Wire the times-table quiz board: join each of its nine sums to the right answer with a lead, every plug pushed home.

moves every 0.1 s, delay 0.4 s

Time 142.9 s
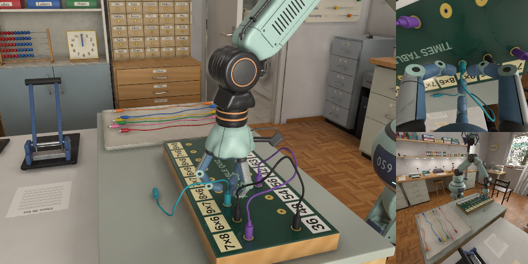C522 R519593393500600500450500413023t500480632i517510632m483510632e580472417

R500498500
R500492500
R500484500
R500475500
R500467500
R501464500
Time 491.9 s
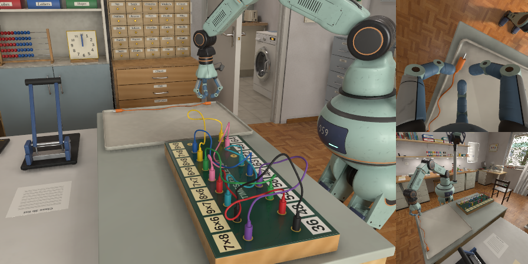C522 R513600598505600501510500401027t500478634i519511633m481511632e564486553

R499496502501533502500
R499496501501531502500
R499498501501519501500
R500500500500507501500
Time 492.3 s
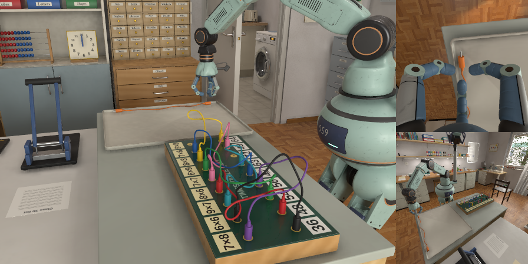C522 R513599599502600499461500408027t500478633i519511633m481511632e565485554

R500500500
hold
R500501500500499499500
R500509501501494497500
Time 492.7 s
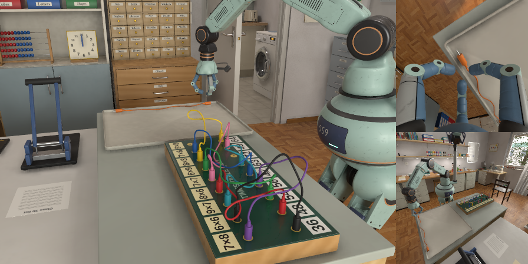C522 R512597600500600500431500428027t500478633i519511633m481511632e566483553

R500516502501490494500
R499519501501492493500
R499517500502496494500
R499514500
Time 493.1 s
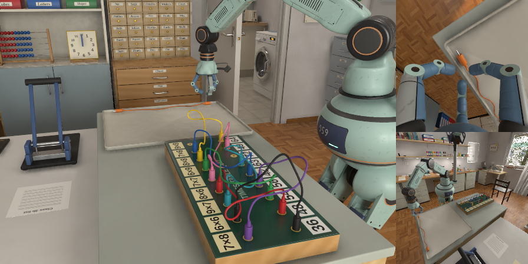C522 R512598600500600500432500427027t500478633i519511633m481511632e566483554

R500510500
R500506500500500500500
hold
hold
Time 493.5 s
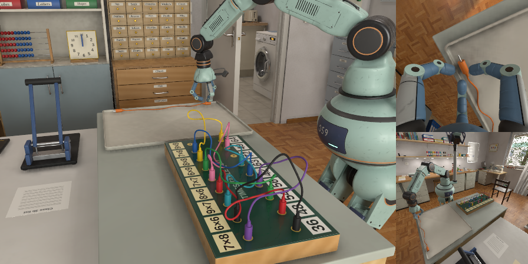C522 R512605600509600502440508421027t500478633i519511633m481511632e562491554

Rm499500502
hold
R501502498m499501502
R502504495
R502505492m498501502
R503507490m498502503
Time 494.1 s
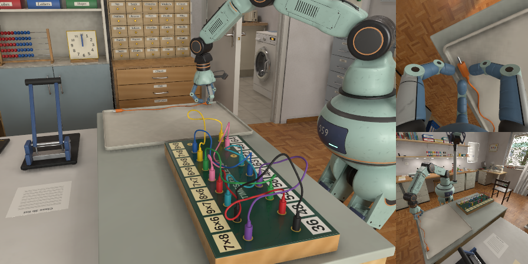C522 R512607600509600503440508421027t500478633i519511633m482510632e561493554

R503507489m499503503
R503505490
Rm500502501
hold
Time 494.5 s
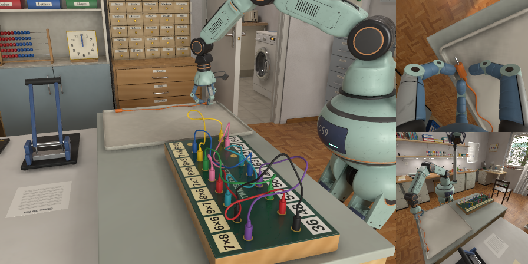C522 R512608599509600503440508421026t500478633i519511633m482509631e561492554

hold
Rm500503501
hold
Rt500505500i496497500m505498500
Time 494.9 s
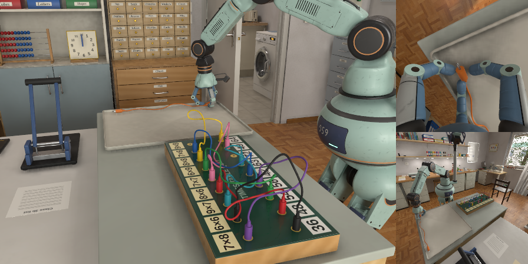C522 R513609595509600503440508421027t500478632i519511633m481510633e561491552

Rm501500500
Ri496497500
Rt500504500i495497500m498501500
Rt500499500i499500500m500500501
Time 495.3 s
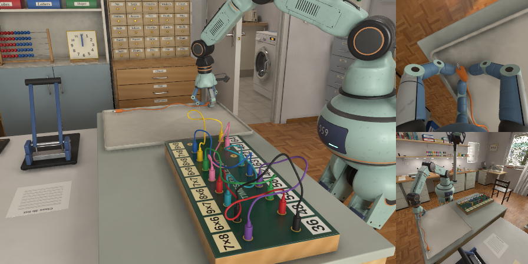C522 R513609595509600503440508421027t500478633i519511633m482511633e561491552

Rt500501499i497498498m503498499
Rt500502498i496497497m505497499
hold
R500499500
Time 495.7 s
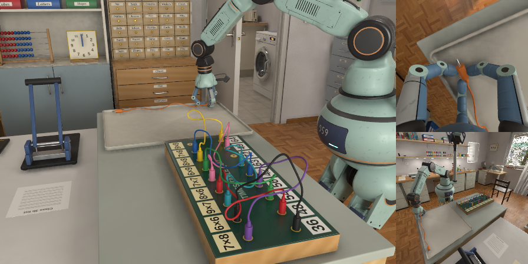C522 R514609595509600503440508421019t500483633i515509633m483510632e561491552

R500497500
R500494500
R500491500m502500499
R500487500500500501500
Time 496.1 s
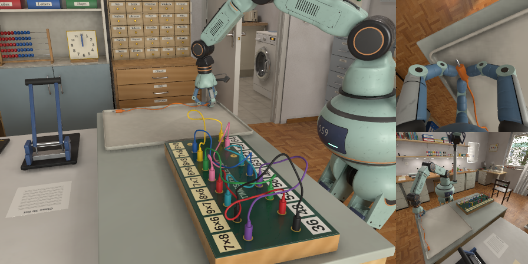C522 R514610595509600503440508421016t500484632i514508633m486507632e561491552

R501483500499500503500
R501480500498500505500
R501480500498500506500
R500484500499500505500
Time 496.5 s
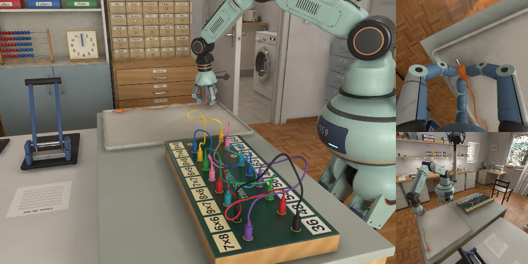C522 R513606595509600503440508421016t500484632i514508633m486507632e561489552

R500492500
hold
hold
hold
